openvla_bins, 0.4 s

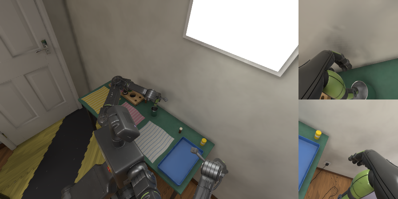R 306 359 816, -5 69 72, 83 -38 42, 96, tips 15 -12 123, 21 106 124, 4 106 125, -13 107 122, -28 104 102. L 62 28 1297, -2 66 75, -37 69 -62, 48, tips 15 -15 125, 24 -78 125, 6 -78 126, -10 -41 66, -21 -39 59. Base. Camera 1076, 5 -69 -72

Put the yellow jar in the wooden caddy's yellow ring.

128 128 128 128 128 128 255 128 128 128 128 128 128 128 128 128 128 128 128 128 128 128 181 162 99 131 150 154 127 128 128 128 128 128 128 128 128 128 128 128 128 128 128 128 128 128 128
